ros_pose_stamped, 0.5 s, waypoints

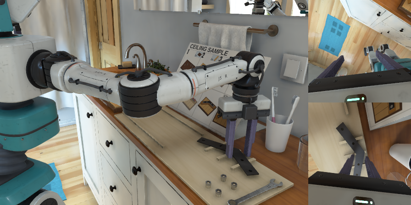R 200 -727 29, 0 0 -100, 54 -84 0, 44. L 290 300 223, 0 0 -100, 0 -100 0, 128. Base. Camera -497 -796 439, 84 41 -36, 43 -90 -1
right_pose: {position: {x: 0.1999, y: -0.7275, z: 0.0290}, orientation: {x: 0.959, y: 0.283, z: -0.002, w: 0.001}}
right_gripper: {position: 0.0440}
left_pose: {position: {x: 0.2902, y: 0.2999, z: 0.2227}, orientation: {x: 1.000, y: 0.002, z: 0.001, w: 0.002}}
left_gripper: {position: 0.1280}
base: {forward: 0.0000, left: 0.0000, turn_left: 0.000}

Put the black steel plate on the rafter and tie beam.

right_pose: {position: {x: 0.1997, y: -0.7278, z: 0.0281}, orientation: {x: 0.959, y: 0.283, z: -0.002, w: 0.001}}
right_gripper: {position: 0.0000}
